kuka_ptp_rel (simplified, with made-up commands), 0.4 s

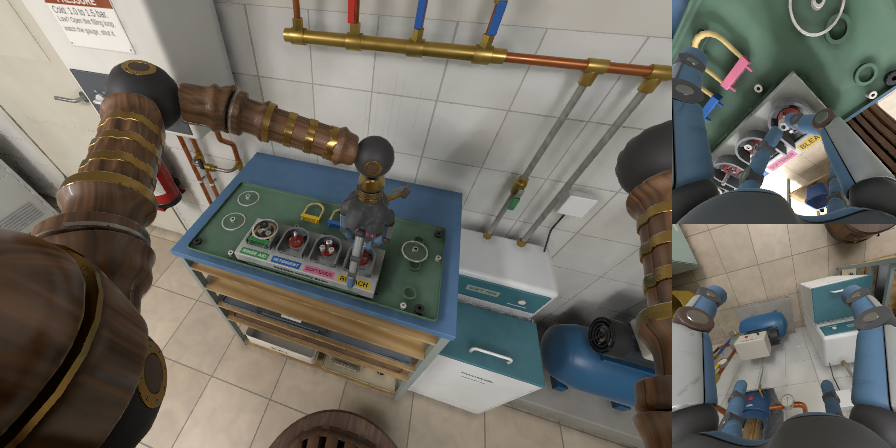R joints 1 96 83 95 -96 -96 -130, 516 -706 259, 0 0 -100, 84 54 0, 195, tips 0 -110 179, 109 0 179, 0 109 179, -109 0 179. L joints 38 98 -105 117 -89 73 -12, 583 102 94, 0 0 -100, 1 -100 0, 11, tips 0 15 178, 129 0 170, 0 -16 179, -130 0 170. Torso joints 347. Base. Camera 112 24 710, 63 21 -75, 32 -95 0

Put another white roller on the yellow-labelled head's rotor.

L: PTP_REL {A1 -0.25, A2 -1.04, A3 -1.42, A4 -0.13, A5 -1.87, A6 -1.00, A7 0.76}
L: GRIP(0.0)
